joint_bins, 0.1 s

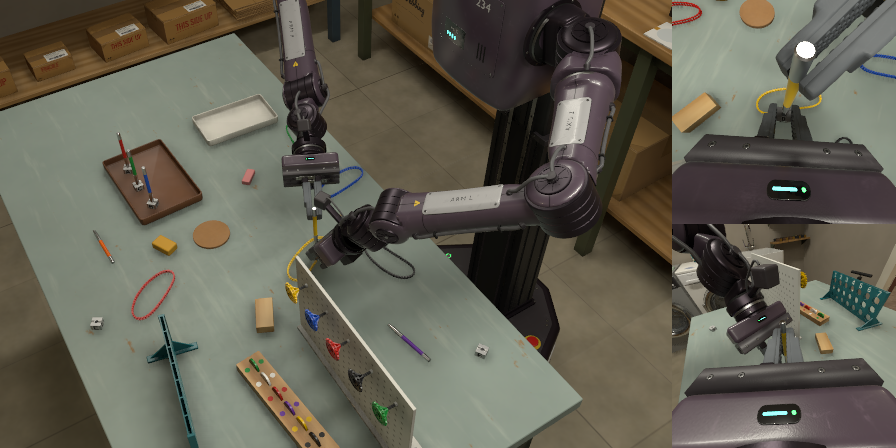R joints 72 47 -116 107 18 0 67, 500 31 163, 44 86 -26, 89 -45 0, 6. L joints 78 44 -110 97 -26 4 66, 503 45 66, 19 -62 -77, -96 -29 0, 19. Torso joints 772. Base. Camera 977 905 1191, -35 -59 -73, -85 53 -1

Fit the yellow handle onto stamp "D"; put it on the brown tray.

127 127 128 127 129 127 127 0 128 128 128 128 128 128 128 0 128 128 128 128
